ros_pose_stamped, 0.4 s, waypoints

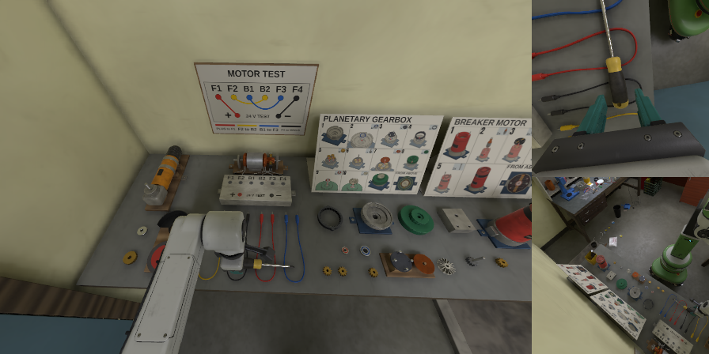R 678 250 59, 1 0 -100, -99 15 -1, 50. Base. Head -6 52. Camera 517 187 651, 61 -6 -79, -10 -99 0
pose: {position: {x: 0.6783, y: 0.2499, z: 0.0586}, orientation: {x: -0.653, y: 0.757, z: -0.003, w: 0.001}}
gripper: {position: 0.0499}
base: {forward: 0.0000, left: 0.0000, turn_left: 0.000}
head: {pan: -0.104, tilt: 0.908}

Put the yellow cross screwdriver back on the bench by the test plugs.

pose: {position: {x: 0.6543, y: 0.2534, z: 0.1566}, orientation: {x: -0.653, y: 0.757, z: 0.001, w: -0.002}}
gripper: {position: 0.0699}
base: {forward: 0.0000, left: 0.0001, turn_left: 0.000}
